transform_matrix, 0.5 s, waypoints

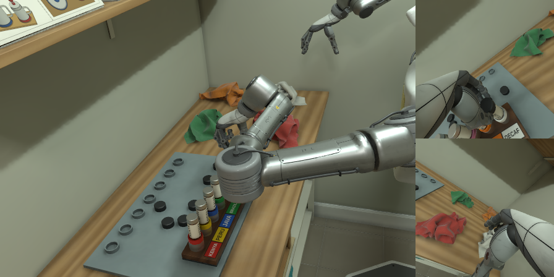R 471 -400 1102, 0 0 -100, 100 0 0, 104, tips 9 -10 133, 25 112 135, 7 113 135, -11 113 131. L 605 122 948, 0 0 -100, -99 -14 0, 31, tips 14 -26 134, 26 -73 136, 6 -74 136, -12 -47 60. Base. Camera 64 1085 1602, 48 -73 -49, -86 -49 -12
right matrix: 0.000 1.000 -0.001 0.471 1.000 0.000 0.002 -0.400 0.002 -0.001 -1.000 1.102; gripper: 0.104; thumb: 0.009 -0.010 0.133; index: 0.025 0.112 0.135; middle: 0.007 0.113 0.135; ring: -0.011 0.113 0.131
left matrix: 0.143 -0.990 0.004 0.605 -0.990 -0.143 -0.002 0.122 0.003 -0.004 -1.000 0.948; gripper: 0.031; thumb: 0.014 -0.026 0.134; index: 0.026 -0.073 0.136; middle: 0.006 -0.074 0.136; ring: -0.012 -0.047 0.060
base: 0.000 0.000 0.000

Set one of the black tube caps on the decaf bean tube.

right matrix: 0.000 1.000 -0.001 0.471 1.000 0.000 0.001 -0.400 0.001 -0.001 -1.000 1.102
left matrix: 0.143 -0.990 0.003 0.604 -0.990 -0.143 -0.002 0.122 0.002 -0.003 -1.000 0.947; gripper: 0.038; thumb: 0.014 -0.021 0.134; index: 0.026 -0.077 0.136; middle: 0.006 -0.078 0.136
